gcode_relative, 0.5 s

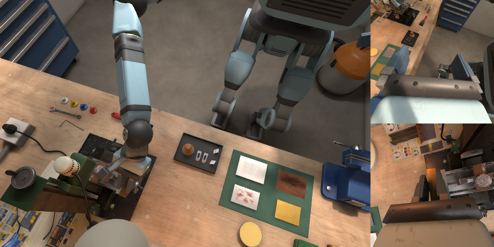R 850 -376 126, 69 -5 -72, -7 -100 0, 19. L 406 106 385, 20 -91 -37, -98 -21 -1, 94. Camera 880 -189 763, -39 -13 -91, -34 94 1

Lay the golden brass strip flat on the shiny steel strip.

T1 G91 G1 X-1.8 Y-24.7 Z-13.7 A0.0 B0.0 C2.8 S0.0
T2 G91 G1 X0.0 Y0.1 Z0.0
